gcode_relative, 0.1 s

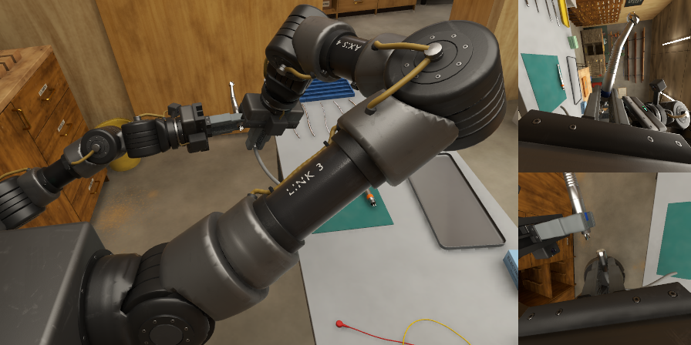R 450 -382 1080, 24 38 -89, 26 -91 -32, 13. L 516 -351 1095, 16 -99 -3, -31 -8 95, 15. Camera -182 -376 1542, 76 -1 -65, -8 -99 -8

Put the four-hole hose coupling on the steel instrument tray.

T1 G91 G1 X0.1 Y0.6 Z0.4 A0.0 B0.0 C0.0 S0.0
T2 G91 G1 X-1.7 Y-1.8 Z-0.3 A0.1 B0.0 C-0.3 S0.1
